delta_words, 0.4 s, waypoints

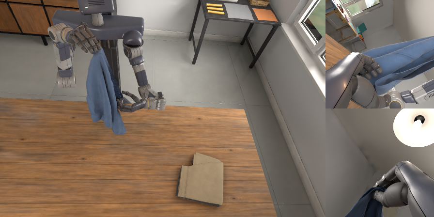R -193 552 664, 75 31 -59, 24 -95 -20, 0, tips 17 39 125, 21 53 126, 4 48 126, -12 47 122, -28 49 109. L -119 891 699, -88 -33 33, 34 2 94, 49, tips 15 -15 124, 21 -79 125, 4 -79 125, -13 -80 121, -27 -82 109. Base. Camera 2044, 9 81 58, 99 -12 0

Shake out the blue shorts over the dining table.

R right 0 tipaway 0t504546472i497471485m501486491r500500500l500500500 L left 18 up 6 away 6 tipaway 0 open 1t500501500i500500500m500500500r500500500l500499500 B500500500
